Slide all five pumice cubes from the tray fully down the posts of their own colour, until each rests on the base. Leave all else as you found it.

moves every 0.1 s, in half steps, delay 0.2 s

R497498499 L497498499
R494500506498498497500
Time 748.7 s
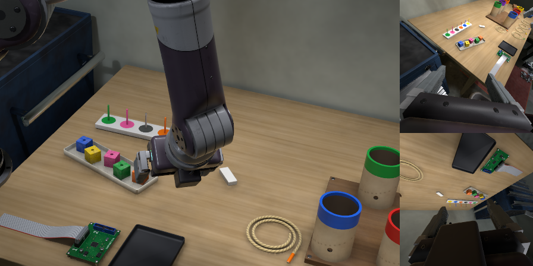C532 R500652461484576563403500475094e485544423 L391654510579560516523497403094e343552484

R491504516493494493500
R487508528485488488500
R482510541480482484500
R480512549478480481500
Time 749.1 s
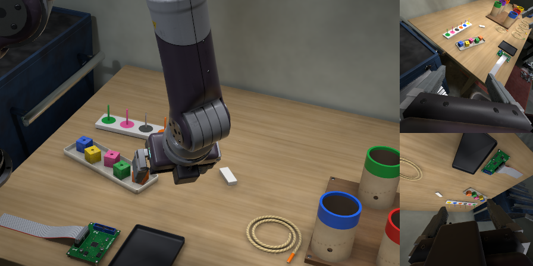C532 R499653463484579560404503472094e484543425 L391654509578560516523497403094e343552484

R480514549477480479500 L497500499
R480514549477480479500
R480512549477480479500
R482510548477478479500
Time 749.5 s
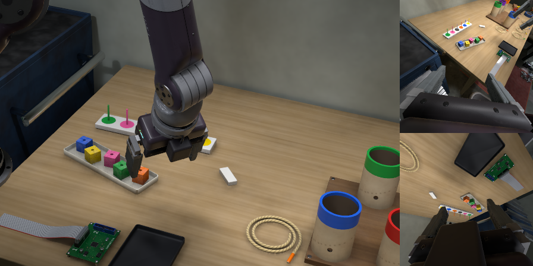C532 R495657474488590543410509457094e479540438 L391654510578560516523497403094e343552484

R483512547477478479460
R483512547478480481460
R485512546478482481460
R487514545481482482484
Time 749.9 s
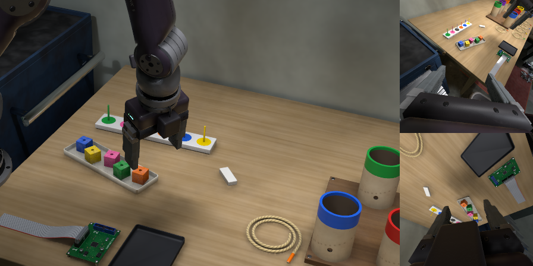C532 R491660485497597524420513441064e472540452 L391654510578560516523497403094e343552484

R485516543482482483500
R486518540481482482500
R487524542480482480500
R489530541477480479500
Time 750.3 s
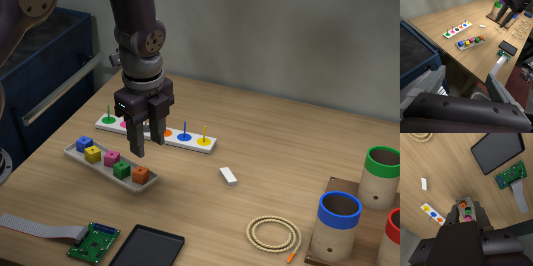C532 R488664495507599509431512428038e466543465 L391654510578560516523497403094e343552484

R491536537477480479500
R492540534477480479500
R494542530477478479500
R495542525480480480500
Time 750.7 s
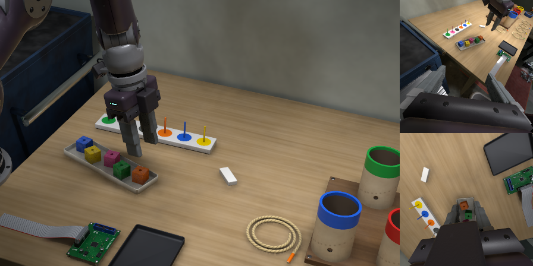C532 R486672504522597494444507417038e460552478 L391654510578560516523497403094e343552484

R497536517485484484500
R497526507488490489500
R498512501494494494500
hold
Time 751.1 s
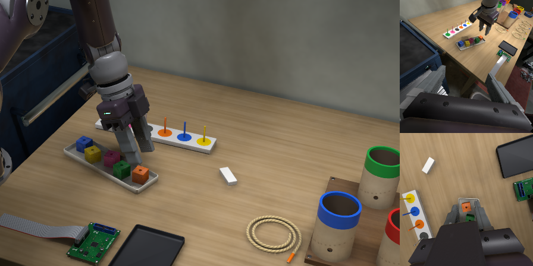C532 R485680510536592483457500410038e454564489 L391654510578560516523497403094e343552484

hold
hold
hold
hold
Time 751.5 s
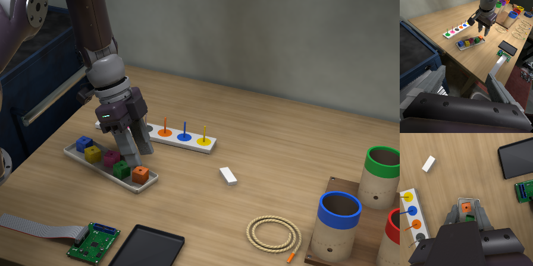C532 R485681510537591483458500409038e453566491 L391654510578560516523497403094e343552484

R499496496
hold
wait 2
R499514503500502500500
R502528506500504500500
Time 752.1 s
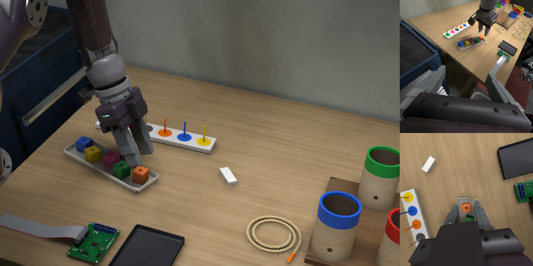C532 R485681510537591483458500409038e453566491 L391654510579560516523497403094e343552484

R501534504
R500530500
R499520498
R499510498
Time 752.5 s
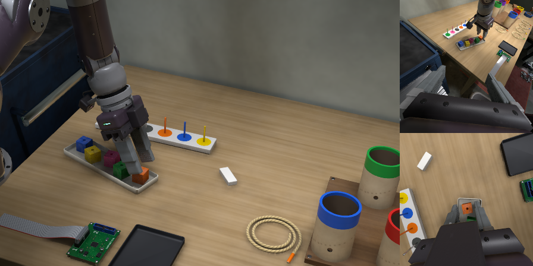C532 R485687511537591481456499410038e454571493 L391654510578560516523497403094e343552484

R499504498
hold
hold
R499498498500500500483
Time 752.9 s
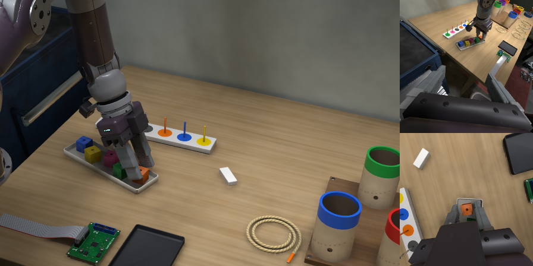C532 R485690511537591482456500410038e454574494 L391654510579560516523497403094e343552484

hold
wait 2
R499496498
R499486498502500499495
R499476498502496499500
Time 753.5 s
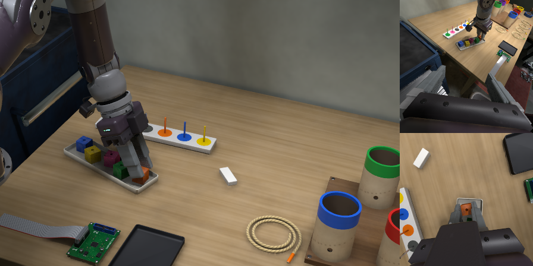C532 R485690511537591482456500410024e454574494 L391654510579560516523497403094e343552484

R501468502500484500500
R503466508498470501500
R504468517500464500500
R507472524500462500500
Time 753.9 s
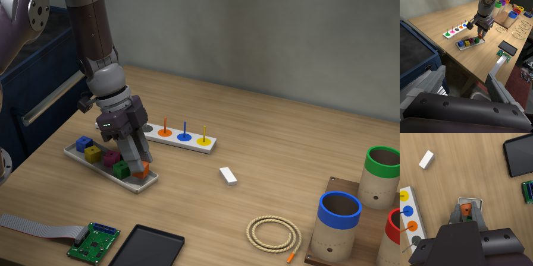C532 R485686511538591484461500408024e453570492 L391654510579560516523497403094e343552484

R507476529500462500500
R508482531500462500500
R509484532500462500500
R508486533502462499500
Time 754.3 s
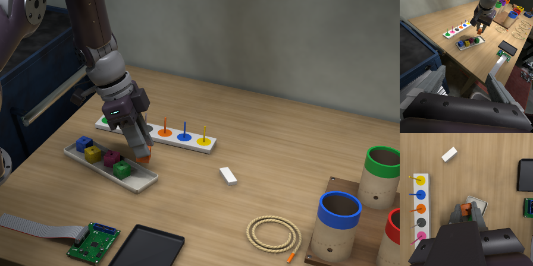C532 R486680516541591495489500401024e453565490 L391654510579560516523497403094e343552484

R509488535502462499500
R507488536501462502500
R507488536501462502500
R509488535500462500500
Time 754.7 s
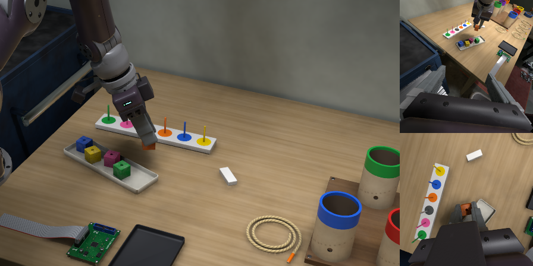C532 R488677524541591507518500402024e453563489 L391654510579560516523497403094e343552484

R508490533500462500500
R506492534503462501500
R505492537503462501500
R507494536500464500500
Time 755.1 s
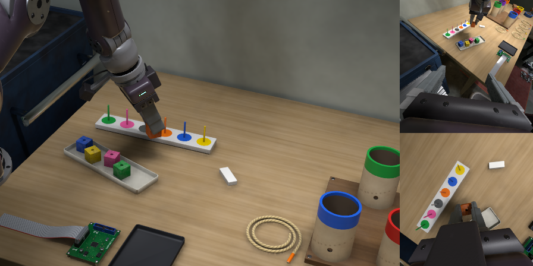C532 R490675532537591518546499411024e456563488 L391654510579560516523497403094e343552484

R507494536500464500500
R507496536502462499500
R506496534503462501500
R505498533503462501500
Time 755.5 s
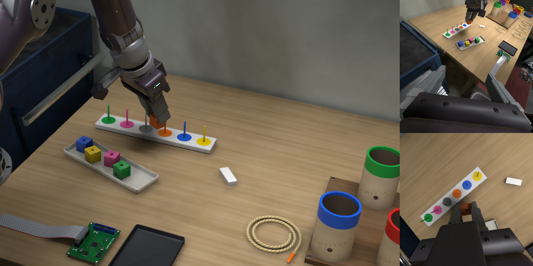C532 R492674540530591527568499427024e458564488 L391654510578560516523497403094e343552484

R508498533500462500500
R507502532499462498500
R503502529500464500500
R502500525503470501500
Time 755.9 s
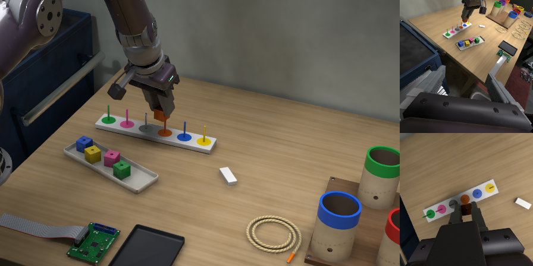C532 R494674548521591535586500449024e462567488 L391654510578560516523497403094e343552484

R500498514503482501500
hold
hold
hold
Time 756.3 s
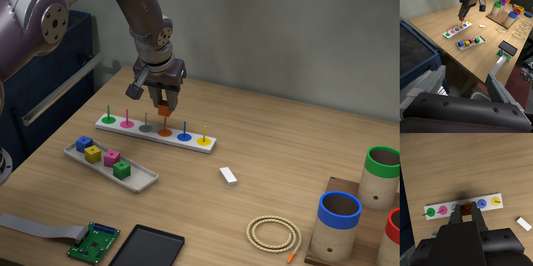C532 R495675554513591539595500468024e465571488 L391654510578560516523497403094e343552484

hold
R499502496
R498508494
R498510494
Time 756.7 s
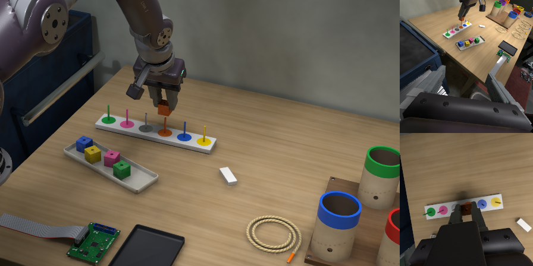C532 R494675554513591539595500469024e465571488 L391654510578560516523497403094e343552484

R499512496
R499514498
R499516498
R499522498
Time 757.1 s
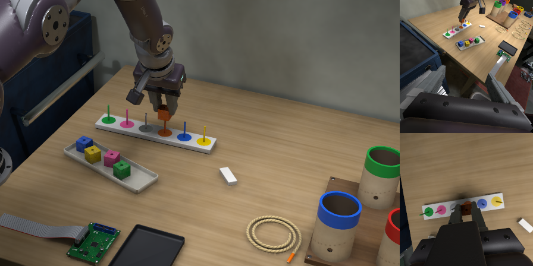C532 R495678553513591539595500469024e465573489 L391654510578560516523497403094e343552484

R499528498
R498526497
R498522497
R499518498
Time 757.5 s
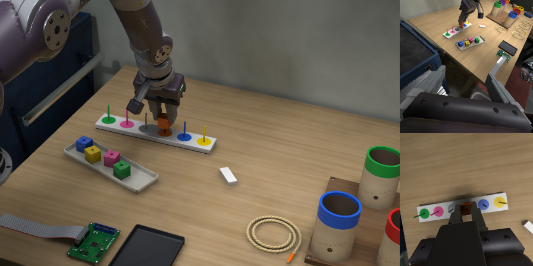C532 R494683553513591539595500469024e466577490 L391654510578560516523497403094e343552484

R499512498
hold
hold
R499500498500500500510
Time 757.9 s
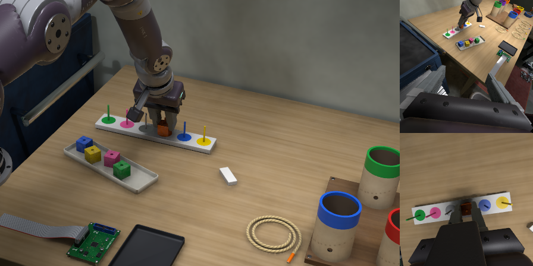C532 R494687553513591539595500469024e466581491 L391654510578560516523497403094e343552484

R499500498500500500507
hold
hold
R498494497
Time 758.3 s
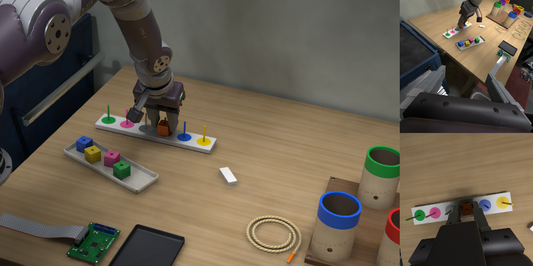C532 R494688553513591539595500469031e466581491 L391654510578560516523497403094e343552484

R497486492
R495476489500498500500
R493466483500490500500
R489462476500480500506
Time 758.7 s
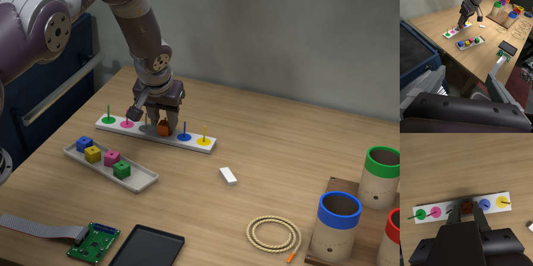C532 R494686552513591539595500469031e466580491 L391654510578560516523497403094e343552484

R483468468498472501500
R478480459498466501500
R474488457500464500500
R474494457500464500500
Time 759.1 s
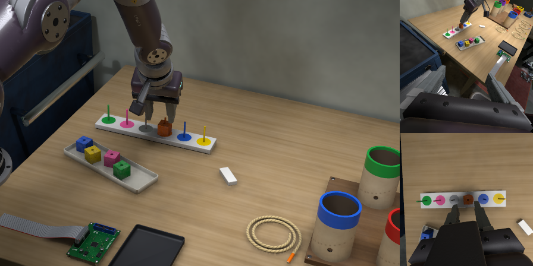C532 R492679547506591541599500485037e467572487 L391654510579560516523497403094e343552484

R473498456498464501500
R473500456498464501500
R473502456500464500500
R475502454500464500500
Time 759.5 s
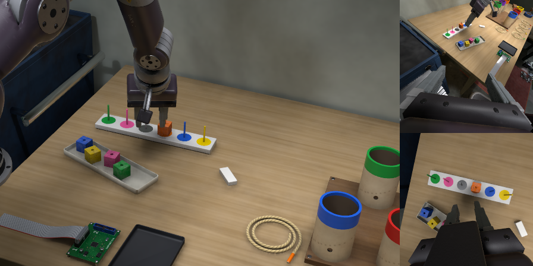C532 R486678539495591541599500512037e469567484 L391654510579560516523497403094e343552484

R473502456500464500500
R473502456498464501500
R475504454498464501500
R475508454499464503500
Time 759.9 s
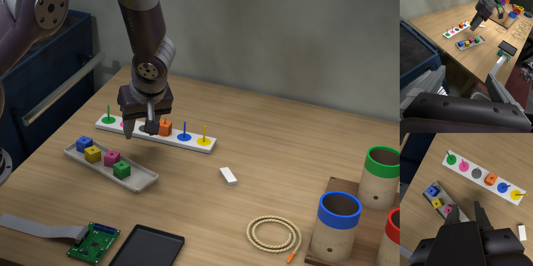C532 R481679529485591538592499538037e471565480 L391654510579560516523497403094e343552484

R474508457501464502500
R477510458500466500500
R478510464498472501500
R484506472500478500500
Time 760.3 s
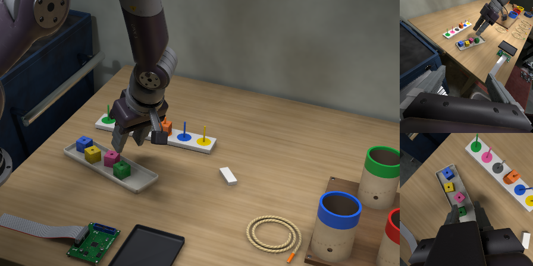C532 R476680520475591533579500562037e473564478 L391654510578560516523497403094e343552484

R492504484500488500500
hold
R499498498
hold
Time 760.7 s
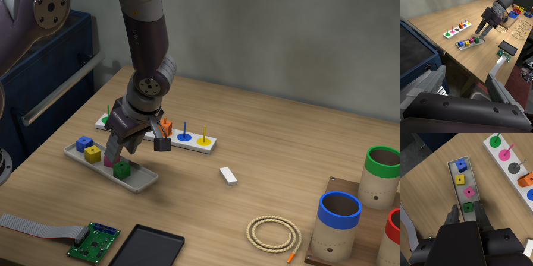C532 R473682515471591529570500572037e474565478 L391654510578560516523497403094e343552484

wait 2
R501512497
R501524497500502500500
R502528499
R502524499
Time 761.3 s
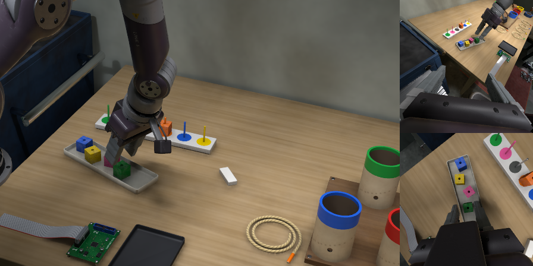C532 R473684515470591528570500571037e474566478 L391654510578560516523497403094e343552484

R499518498
R498510497
hold
hold
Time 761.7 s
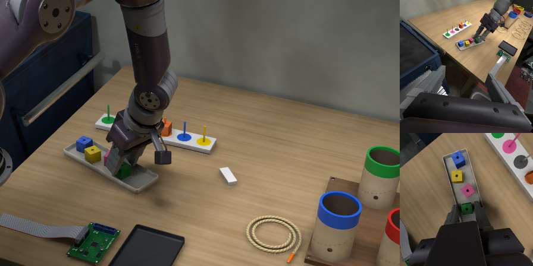C532 R474689515470591529570501571037e476571479 L391654510578560516523497403094e343552484

hold
R499498498500500500483
hold
hold
hold
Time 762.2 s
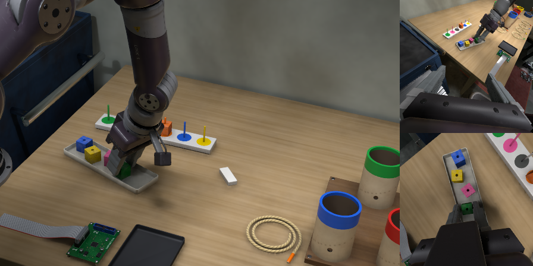C532 R474690515471591529570500571024e476572479 L391654510578560516523497403094e343552484

R497492499500500500495
R497480499
R496462505499502498500
R496440515500506500500
R489434538500508500500
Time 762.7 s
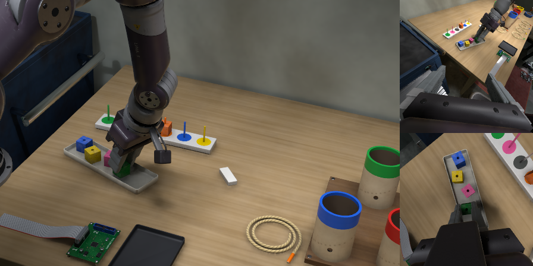C532 R474688515471591529570500571024e475570479 L391654510578560516523497403094e343552484

R480448568500508500500
R474468591500508500500
R474480601500510500500
R475488603503512501500
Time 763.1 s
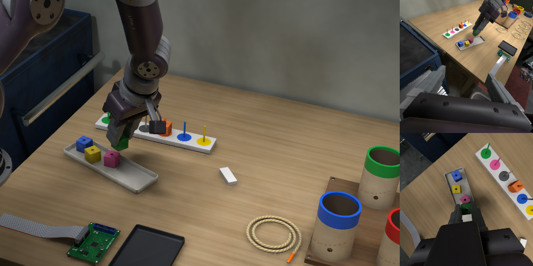C532 R472676524473591530574500567024e469562479 L391654509578560516523497403094e343552484

R472494603503512501500
R473500597503510501500
R476504588503508501500
R483504572502508499500
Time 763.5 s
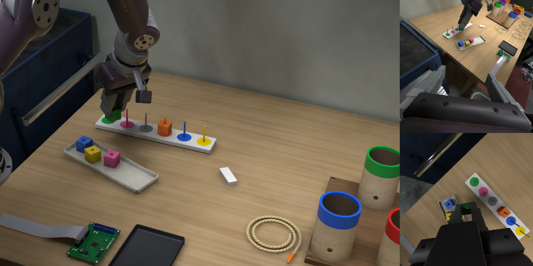C532 R466673546475592531579501561024e461567488 L391654510578560516523497403094e343552484

R488502547502506499500
R492500524
hold
hold
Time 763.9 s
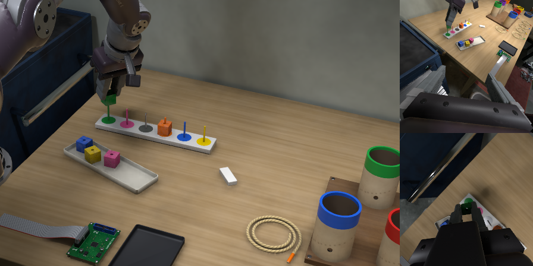C532 R462674562477592532582501557024e457576493 L391654510578560516523497403094e343552484

R501500497
hold
hold
hold
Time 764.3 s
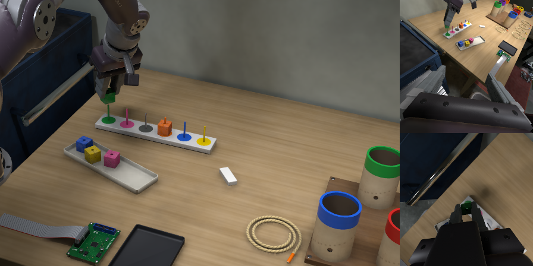C532 R462674563477591533582500557024e457577494 L391654510578560516523497403094e343552484

R499502498
R499506498
R499510498
R499510498
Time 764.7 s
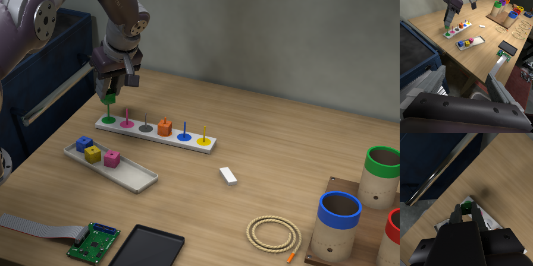C532 R462675563477591533582500557024e457577494 L391654510579560516523497403094e343552484

R501514497
R501518497
R499524498
R499526498
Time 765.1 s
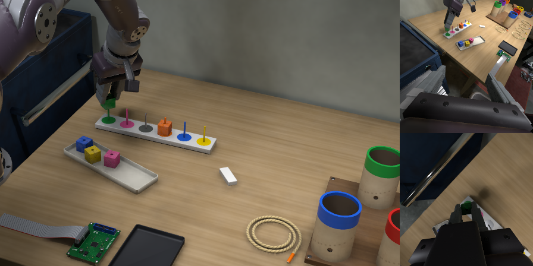C532 R462679563477591533583501557024e457579495 L391654510579560516523497403094e343552484

R499526498
R499522498
R499518498
R501512497
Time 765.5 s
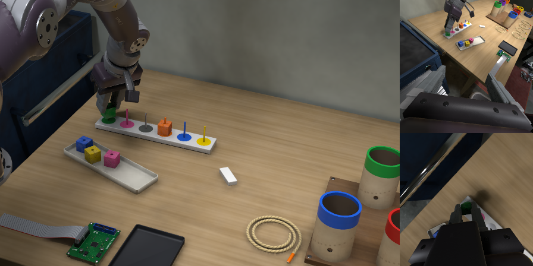C532 R462684563477591533582500557024e457584496 L391654510578560516523497403094e343552484

R501506497
hold
hold
R498500497500500500510
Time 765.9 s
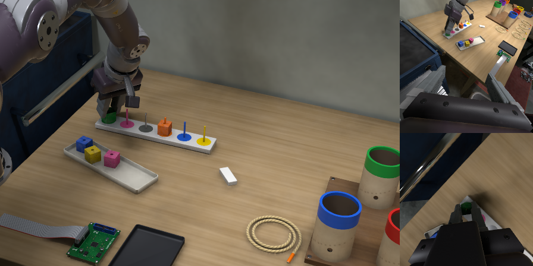C532 R462687563477591533582500557024e458587496 L391654510579560516523497403094e343552484

R498500497500500500507
hold
hold
R501492497
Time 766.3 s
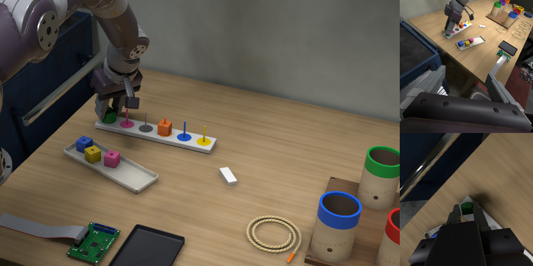C532 R462687563477591533582500557031e458587496 L391654510578560516523497403094e343552484

R503482493
R506468484500496500500
R509456470500486500500
R508460454500476500507
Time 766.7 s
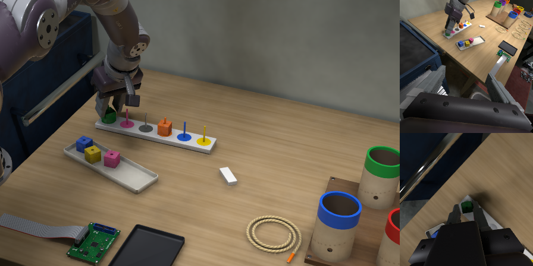C532 R462685562477591533582500557031e458585496 L391654510579560516523497403094e343552484

R507474438500468500500
R507488428500464500500
R505496425498464501500
R505502425498464501500
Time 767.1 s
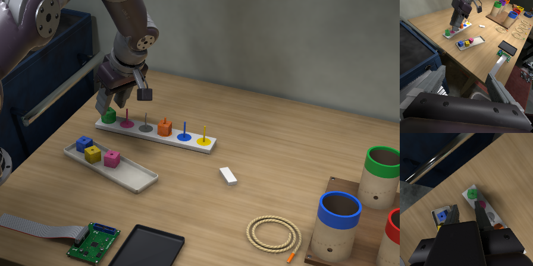C532 R464678552471591529570499571038e461576492 L391654510579560516522497403094e343552484

R505506425498464501500
R505508425498464501500
R506512426500466500500
R507514438500470500500
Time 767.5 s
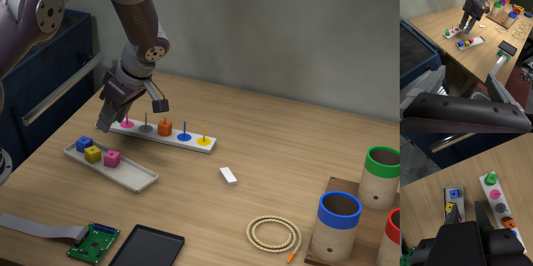C532 R466679536464591520549500587038e465572487 L391654510579560516523497403094e343552484

R503512457498478501500
R501506476497488499500
R499502488
R499498496
